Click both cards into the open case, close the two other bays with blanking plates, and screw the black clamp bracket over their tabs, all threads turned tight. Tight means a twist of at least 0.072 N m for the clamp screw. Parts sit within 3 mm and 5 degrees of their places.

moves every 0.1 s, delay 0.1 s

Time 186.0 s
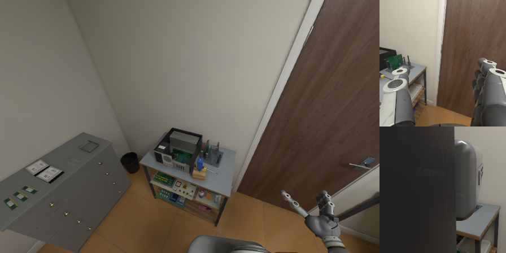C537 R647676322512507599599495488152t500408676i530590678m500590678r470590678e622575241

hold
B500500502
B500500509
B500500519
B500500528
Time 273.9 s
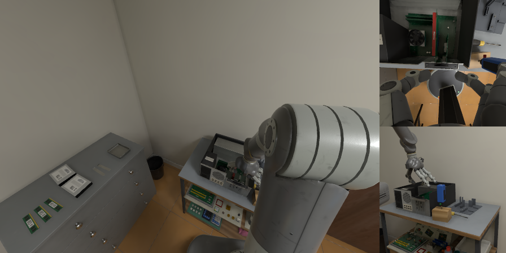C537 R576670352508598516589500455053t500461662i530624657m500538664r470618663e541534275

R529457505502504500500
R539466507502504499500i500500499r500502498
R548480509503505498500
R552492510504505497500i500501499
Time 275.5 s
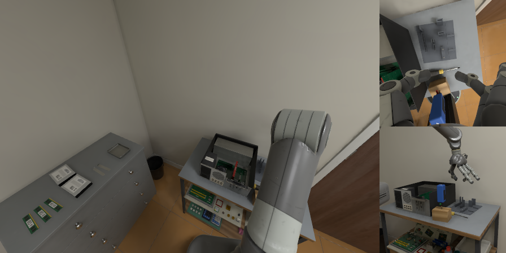C537 R645673364511599512572500431053t500461662i530625657m500538664r470623659e567555308

R504555501495503504500
R503555501495503505500
R502552501496502505500
R502547501496501504500
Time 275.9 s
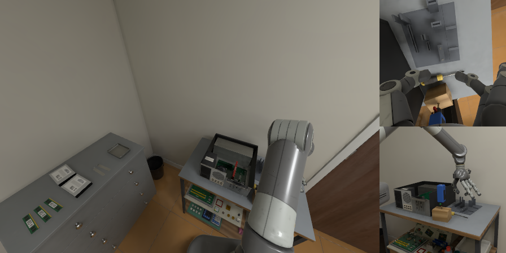C537 R648698365504600504570500428053t500461662i530625657m500538664r470623659e577571320

R501533500
R499520500
R500508500
R500504500500501500500
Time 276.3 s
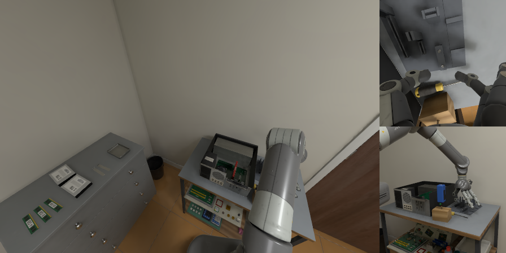C537 R648713365500600500569500428053t500461662i530625657m500538664r470623659e582583325

R500502500
hold
hold
hold
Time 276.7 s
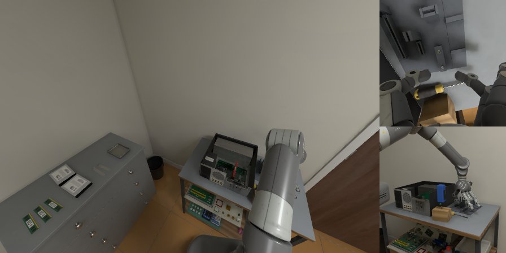C537 R648715365500600500568500427053t500461662i530625657m500538664r470623659e582584326

Rt500502497m500495496r500502498
R500501500t500511496m500488496
R500502500m500488496
R500503500t500509498m500490499
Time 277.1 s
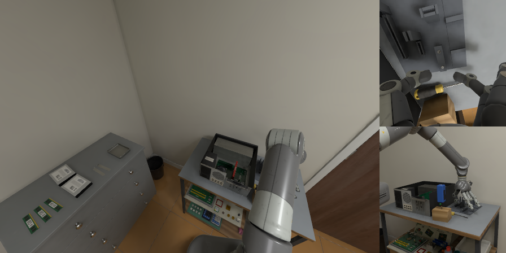C537 R648715365500600500568500427042t500466659i530625657m500531661r470622660e582584326

R500503500t500505499m500488499
R500503500m500495500
R500503500t500506501m500495500
R500504500t500504500m500497500
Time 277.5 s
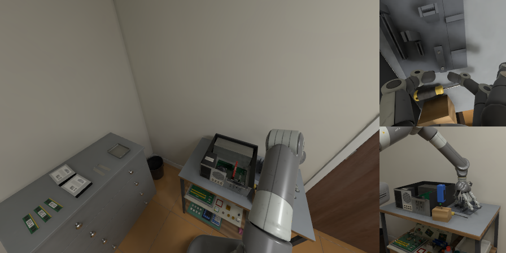C537 R648716365500600500568500427025t500472658i530625657m500520660r470622660e583584326

R500504499
R500504499t500504500
R500504500t500504500
R500504500t500504500
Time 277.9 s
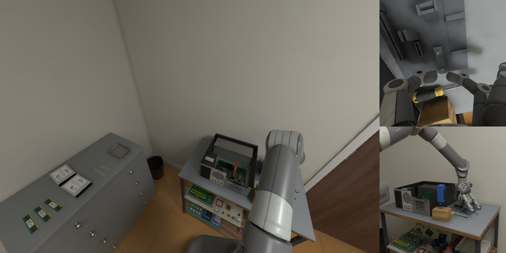C537 R648718365500600500568500427018t500477658i530625657m500518660r470622660e583585326

R500504500t500500499i500499501m500497499
R500505500t500503498i500495504m500493497r500500499
R500505500t500501499i500499501m500498499r500503497
R500505500t500505498i500496504m500494497r500500499
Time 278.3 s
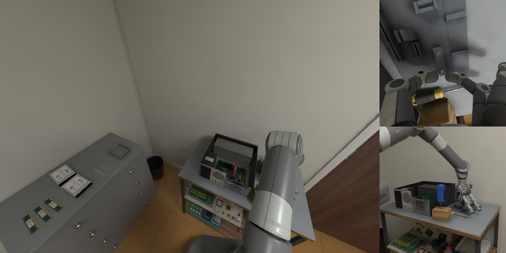C537 R648720365500600500568500427011t500479657i530622659m500514659r470620661e583587327

R500506500t500501501i500503498m500504502r500505496
R499507500
R499506500r500508493
R500505500r500505496
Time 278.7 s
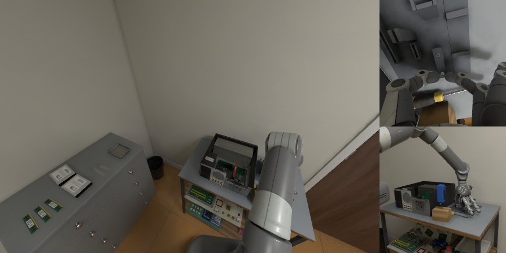C537 R648723365500600500568500427011t500481658i530623658m500516660r470621660e584588327

Ri500502498
hold
hold
Rt500505500i500502498m500495500
hold
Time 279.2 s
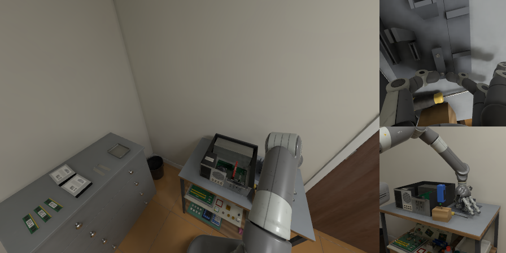C537 R648724365500600500568500427012t500481658i530623659m500517660r470625657e584589328

hold
Rt500504500m500495500
Rt500503500m500495500
Rt500499500m500500501
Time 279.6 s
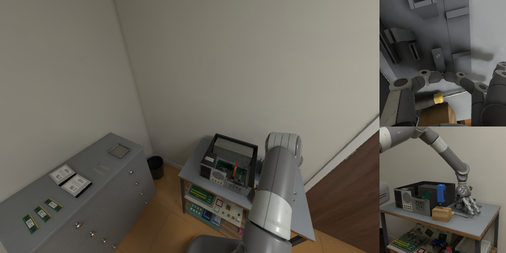C537 R648724365500600500568500427003t500486658i530622659m500512660r470625657e584589328

Rt500500499i500502498m500498498r500498501
Rt500501498i500499501m500496497r500495505
R500500500i500497503r500493506
R500496500t500503498i500496503m500496498r500492506
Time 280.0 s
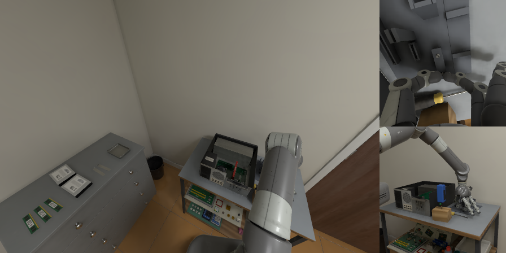C537 R648724365500600500568500427002t500485657i530621660m500511659r470622659e584589328

R500490500i500495504m500495498r500492506
R500483500t500504498i500494505m500494497r500492506
R499480500t500505498i500492506r500492505
R499481500i500492506m500493497r500492505
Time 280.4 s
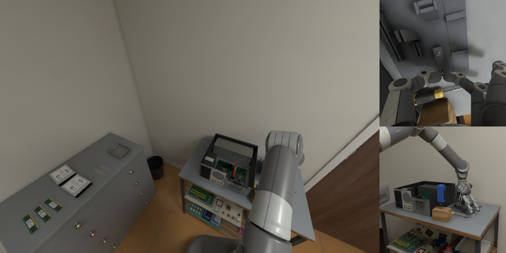C537 R648718365500600500568500427002t500485657i530615665m500511659r470613666e583586327

R500487500r500492505
Ri500496502r500492505
Ri500499501r500492505
Rr500493504
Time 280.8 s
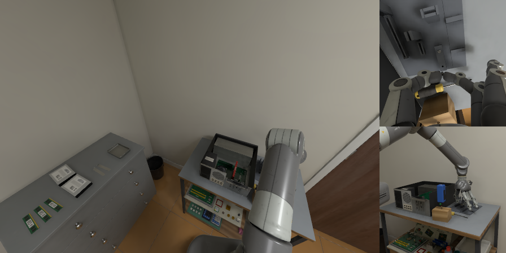C537 R648714365500600500568500427002t500486658i530607671m500511660r470603672e582583326

Ri500496502r500495502
R500496499501500499500i500497502
R500489499501501499500
R499477500502502498500i500497501r500498501
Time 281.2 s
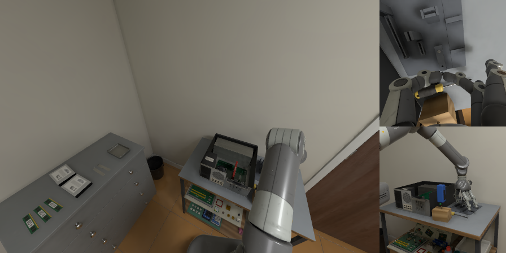C537 R648713365501600501568500427002t500486658i530605672m500511660r470597675e581582325

R498464499504504497500i500499500
R497454499505505497500
R496449498505506497500i500496502
R494448499505507497500
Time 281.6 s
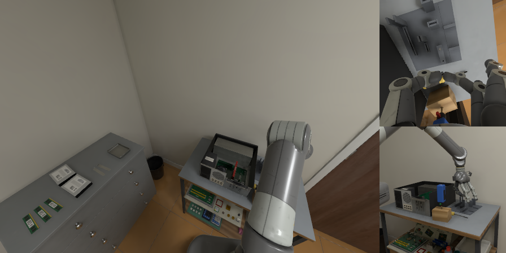C537 R647696365505600507563502423002t500486658i530604672m500511660r470595676e576571320

R491448499506507497500
R488448499506507497500i500496502
R485449498506508497500
R479453497505510498500
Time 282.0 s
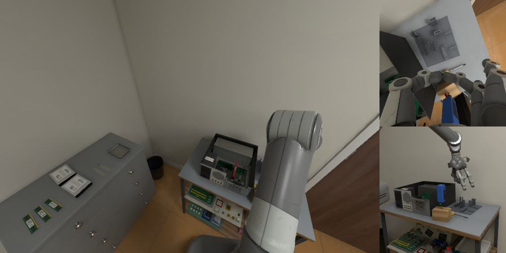C537 R643672364512598516554507416002t500486658i530599675m500511660r470595676e565555310

R471458497505512499500
R462468496505513501500
R453481495505513502500
R450492495503513504500
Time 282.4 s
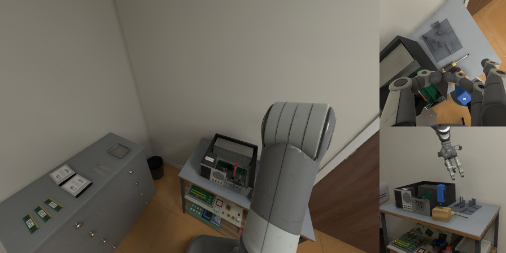C537 R629656363516596522538514409002t500486658i530597676m500511660r470595676e551543296

R448497495502512505500
R448500496501512505500
R447500496500512505500
R446500496498512506500
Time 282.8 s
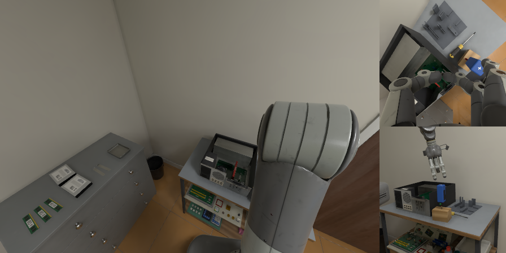C537 R606655360514596523519520404002t500486658i530597676m500511660r470595676e541537283

R447501496497511506500
R448503496496511506500e495496486
R449505496495511507500
R452513496495512507500
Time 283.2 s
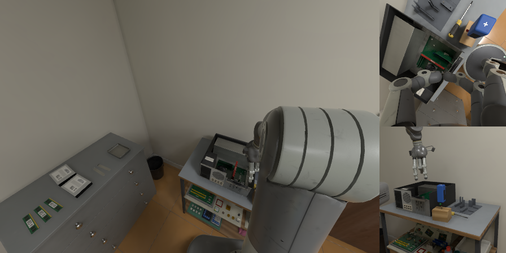C537 R582655358509598516500517401002t500486658i530597676m500511660r470595676e537534275

R457526497494512506500
R466537498493510505500
R477545500493509505500
R487548500495507504500
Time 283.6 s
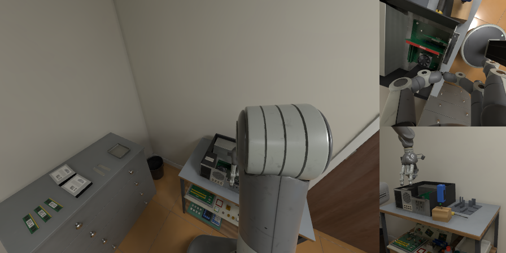C537 R565668357503600506482506402002t500486658i530597676m500511660r470595676e530537281

R494548500496505502500
R498539499497504501500
R500525500
R501512500
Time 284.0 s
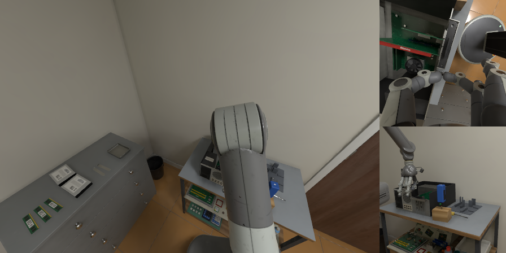C538 R562687356501600499474500403002t500486658i530597676m500511660r470595676e524546299

R501505499
R501502500
R500501501
hold
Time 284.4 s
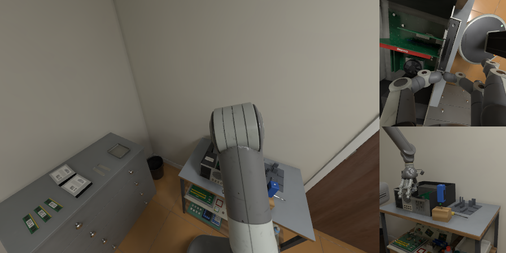C537 R562690357500600500474500403002t500486658i530597676m500511660r470595676e524547302

hold
R500505500
R500511500
R501513500
R501511500
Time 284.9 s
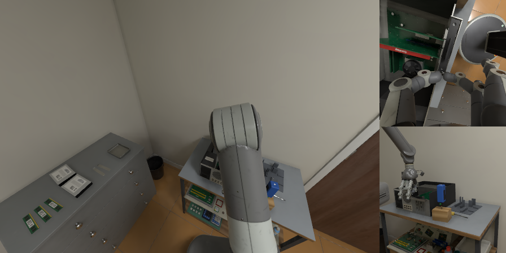C537 R562692357500600500474500403002t500486658i530597676m500511660r470595676e524549304

R500508500
R499506500
hold
hold
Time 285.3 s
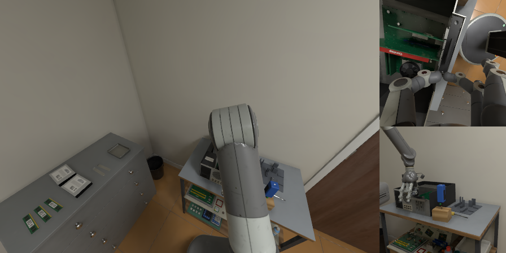C537 R562696357500600500474500403001t500486658i530597676m500510660r470595676e524551306

hold
Rt500503498m500496498
Rt500500499m500499500
Rt500498500m500502500
Rt500497500m500503500
Rt500495500m500505500
Rt500496500i500513492m500506500r500514492
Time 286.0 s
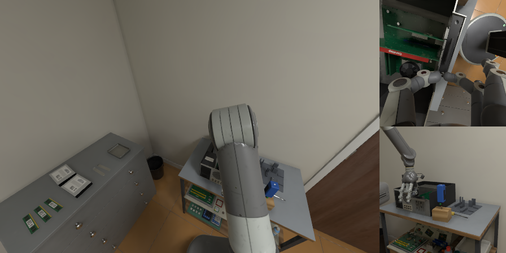C537 R562696357500600500474500403005t500484658i530597676m500512660r470595676e524551306

Ri500517490r500517491
Ri500516490r500520487
Ri500516489r500516489
Ri500512491r500513490
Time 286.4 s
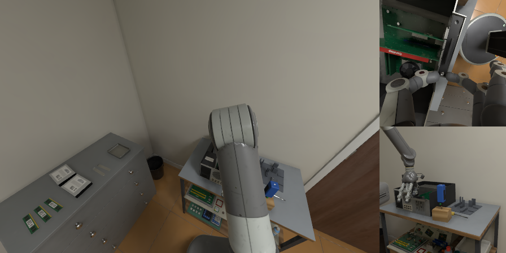C537 R562696357500600500474500403013t500481658i530613666m500517660r470612666e524551306

R501496500
R500489500i500504496r500505496
R500477500501499500500i500502498r500503498
R501463500502498500500
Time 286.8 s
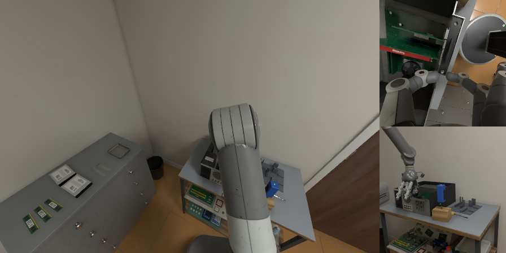C537 R562693357500600500474500403013t500481658i530623658m500517660r470623658e524550305

R504453500503496499500
R507449500504494498500i500501499
R512449501504493497500r500501499
R519451502505492497500r500502498
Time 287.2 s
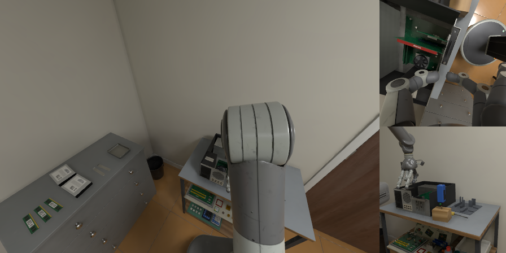C537 R564672357502600506482507402014t500481658i530624657m500517660r470623658e526540289

R529458505505490496500
R540468507505489494500
R547480509506489493500
R550490509505489493500
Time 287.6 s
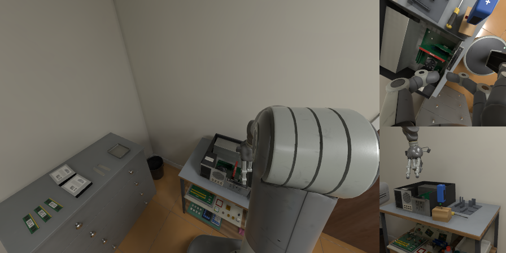C537 R579655360507599515498516401014t500481658i530625657m500517660r470623659e534534275

R552496509504489493500
R553499510503489493500
R553500510503489494500
R553500510502489495500
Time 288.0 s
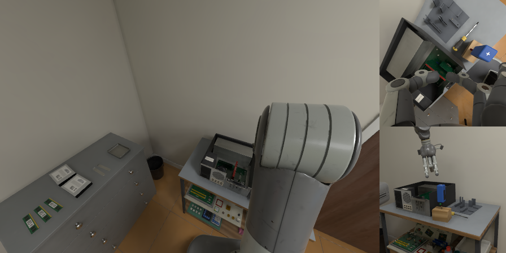C537 R602653364513597523517520404014t500481658i530625657m500517660r470623659e538536281

R554500510500489495500
R553501510498489495500
R552504510497489496500
R552507510496488497500
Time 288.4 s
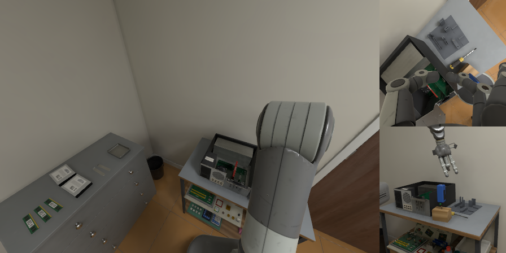C537 R626654369516596523535517408014t500481658i530625657m500517660r470623659e546541293

R549517509495488498500
R542530508495488499500
R532541507494489500500
R523547506494491502500
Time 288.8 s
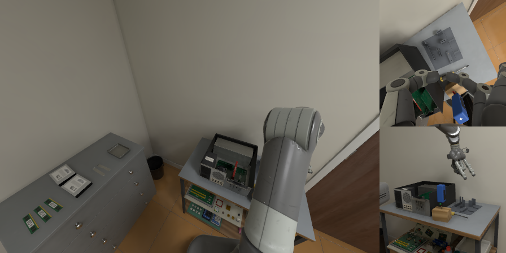C537 R646664372513597518552509415014t500481658i530625657m500517660r470623659e561552308

R516550504494492503500
R511552503494493503500
R508554503494493503500
R505554502494494503500
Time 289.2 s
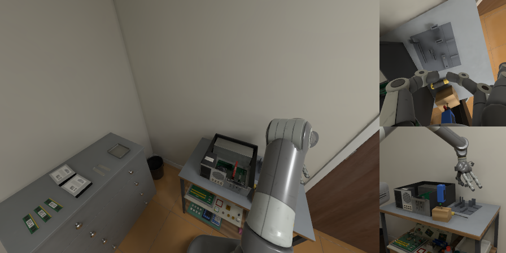C537 R653686374507599509561503421014t500481658i530625657m500517660r470623659e574568319

R504553501495494503500
R502550501496495504500
R501540500497497503500
R500525501
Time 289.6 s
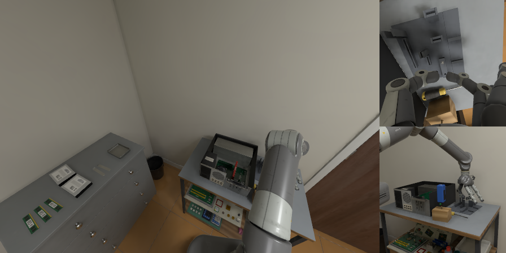C537 R654709374500600501568501426014t500481658i530625657m500517660r470623659e583586327

R500512501
R500505500500500499500
R500503499
hold
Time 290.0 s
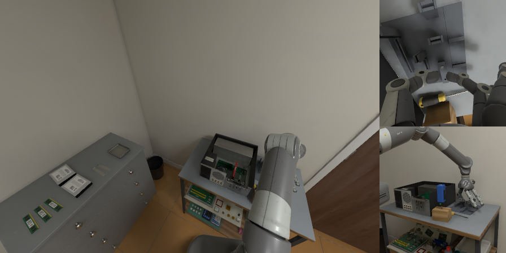C537 R654714374500600500568500427014t500481658i530625657m500517660r470623659e585592328

hold
hold
hold
R500506501
R500513501
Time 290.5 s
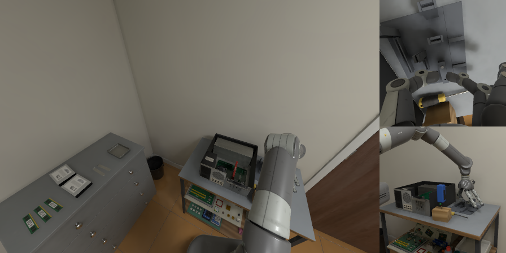C537 R654715374500600500568500427014t500481658i530625657m500517660r470623659e585591328

R500518500
R500518500
R500514500
R500509500
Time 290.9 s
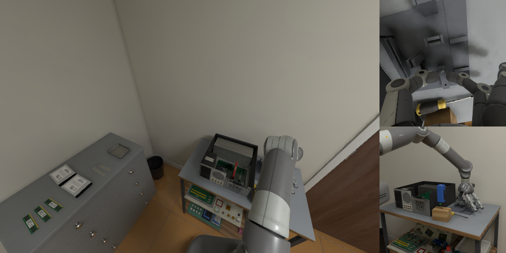C537 R654722374500600500568500427014t500481658i530625657m500517660r470623659e586596330

R500505500
hold
hold
Rt500505500m500495500r500502498
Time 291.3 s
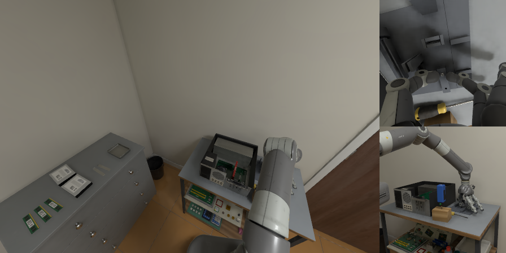C537 R654724374500600500568500427013t500481658i530625657m500517660r470623659e587598330

hold
hold
Rt500504500m500495500
Rm500496500
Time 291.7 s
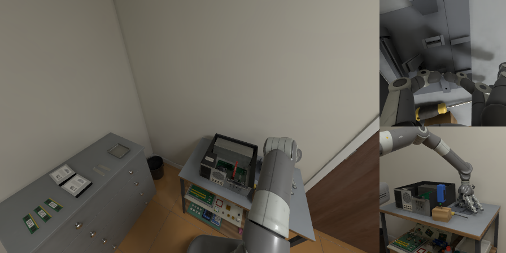C537 R654724375500600500568500427005t500485658i530625657m500513660r470622659e587598330

Rt500503500m500495500
Rt500499499m500499499
Rt500501498i500496503m500496497r500501499
R499500500i500493506r500498502
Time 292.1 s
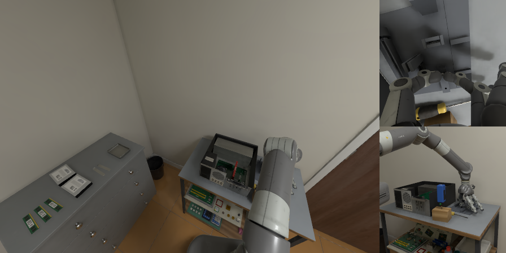C537 R654724374500600500568500427003t500485658i530625657m500511660r470622660e587597330

R499496500t500503499i500493506m500496498r500496503
R500490500i500493506r500496503
R500483500t500504499i500492506m500496499r500495504
R500480500t500504498i500492506m500495498r500497502
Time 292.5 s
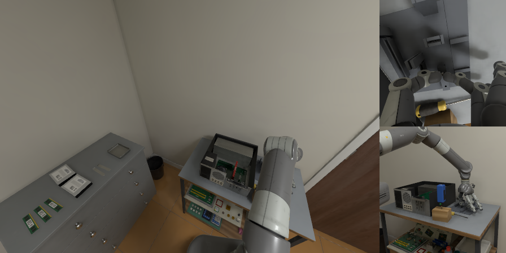C537 R654721374500600500568500427002t500486658i530617664m500510659r470614666e586596330

R500481500t500505498i500492505m500493497r500497502
R500487500i500492505r500497502
Ri500492505r500499501
R500499500t500505497i500492505
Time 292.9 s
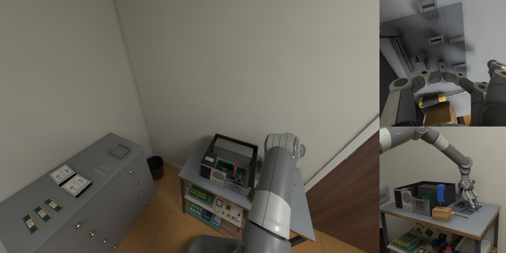C537 R654714375501600500568500427001t500486658i530607670m500510660r470607671e585591328

Ri500492504r500501499
hold
R500496500
R500489500501501500500i500496502r500497502
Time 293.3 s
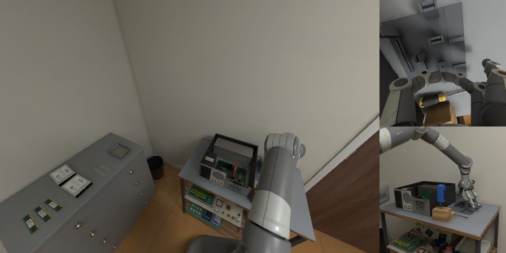C537 R654714374500600500568500427001t500486658i530598675m500510660r470608670e585591328

R499476499503503499500r500495503
R498462499504506497500
R497451498505507496500r500498501
R496447498506508497500r500498501
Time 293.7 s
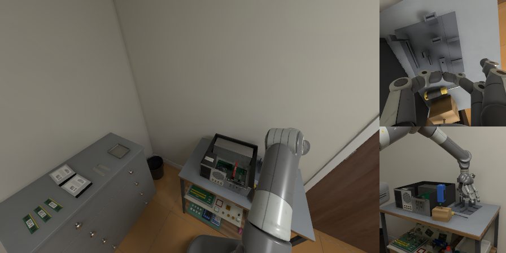C537 R654701374504600505564502423001t500486658i530595676m500510660r470603673e581583326

R495446497506509497500
R493447496506509497500
R490447495506510497500
R486448494506512497500r500498501
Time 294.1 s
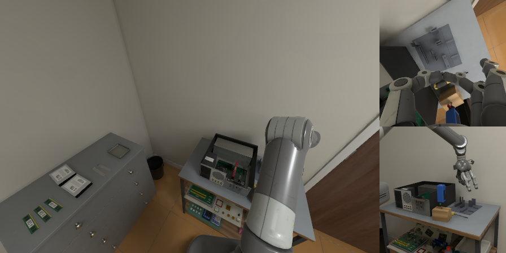C537 R651677373510598514552507415001t500486658i530595676m500510660r470602673e571565317

R480452491507514498500
R472460488507515499500
R465471485506516501500
R459484482505517503500e470474466
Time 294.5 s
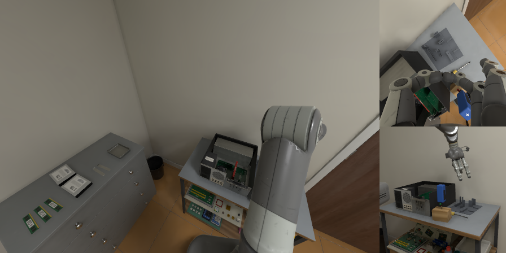C537 R641657369517596522533516407001t500486658i530595676m500510660r470601674e557550305

R455494480504518504500
R453499479502517505500
R450500480500517506500
R449501480498517507500
